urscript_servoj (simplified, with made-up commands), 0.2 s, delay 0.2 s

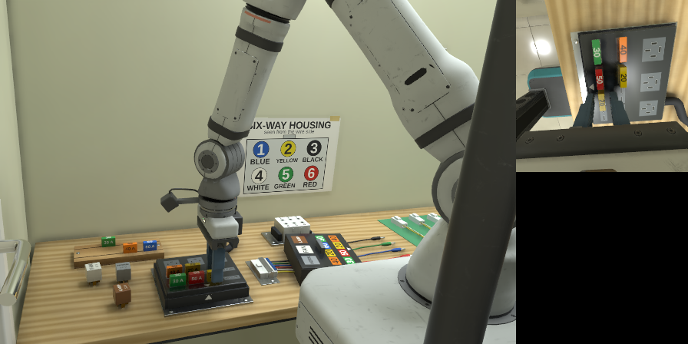R joints -42 36 128 0 17 -48, 360 274 55, 0 0 -100, 100 1 0, 24. Torso joints 548. Base. Camera -356 488 488, 89 -36 -30, -35 -93 7
servoj([-0.7398, 0.6199, 2.2265, 0.0021, 0.2975, -0.8383])
rq_move(200)
set_torso([0.548])
set_base([0.000, 0.000, 0.0000])

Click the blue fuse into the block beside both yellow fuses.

servoj([-0.7279, 0.5415, 2.1737, 0.0016, 0.4289, -0.8497])
set_base([0.000, 0.000, -0.0001])
